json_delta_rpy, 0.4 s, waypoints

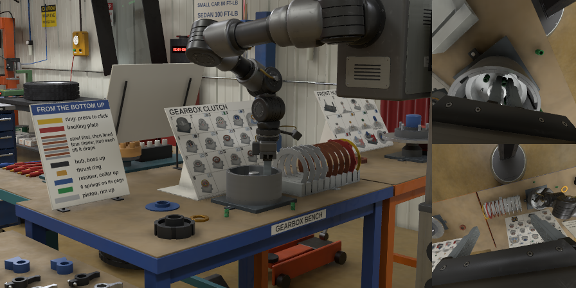R 356 -149 1355, 0 0 -100, 0 100 0, 110. L 405 108 888, 0 0 -100, -66 75 0, 11. Camera -720 1420 1268, 71 -69 -16, -70 -71 0

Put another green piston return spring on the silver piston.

{"right": {"position": {"x": 0.1, "y": -0.3, "z": -0.5}}, "left": {"position": {"x": 0.0, "y": 0.0, "z": -18.0}, "rotation": {"roll": 0.0, "pitch": -0.2, "yaw": 0.0}, "grip": 0.00}}
